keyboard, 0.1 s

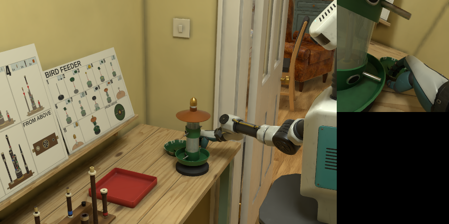R 101 842 1700, -49 87 3, -69 -41 60, 17, tips 15 31 124, 24 62 126, 6 63 125, -10 40 66, -22 39 59. Base. Camera 1623, 0 36 93, 100 0 0

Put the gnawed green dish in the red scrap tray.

> x9 thumb 0 2 0 index 0 -2 0 middle 0 -2 0
